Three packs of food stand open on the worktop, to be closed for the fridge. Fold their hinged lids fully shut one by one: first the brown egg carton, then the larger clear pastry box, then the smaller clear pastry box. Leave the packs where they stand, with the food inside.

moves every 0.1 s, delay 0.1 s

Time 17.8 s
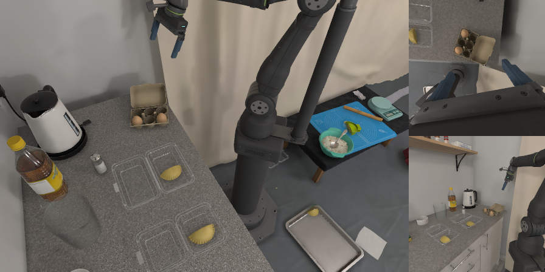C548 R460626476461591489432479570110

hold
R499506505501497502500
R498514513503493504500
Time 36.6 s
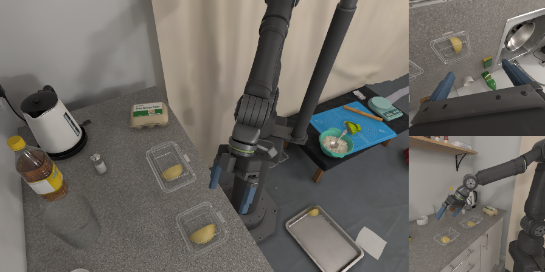C548 R513650335476581446558468426110

hold
hold
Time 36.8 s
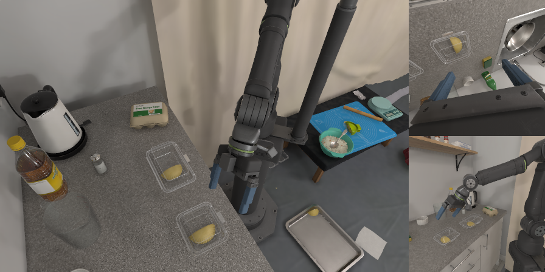C548 R513650335476581446558468426110

done
